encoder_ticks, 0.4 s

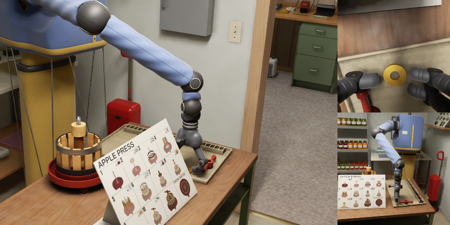R joints 88 15 -125 68 -56 10 -35, 904 -113 23, 1 0 -100, -100 -2 -1, 45, tips 0 -35 158, 15 33 160, -15 33 160. Torso joints 848. Camera 1908 -1496 948, -58 72 -37, 77 64 5
3047,2219,627,2816,1414,2164,1655,45,0,-35,158,15,33,160,-15,33,160,848

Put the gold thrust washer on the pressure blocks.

3035,2215,625,2804,1422,2161,1651,46,0,-35,158,15,34,160,-15,34,160,848
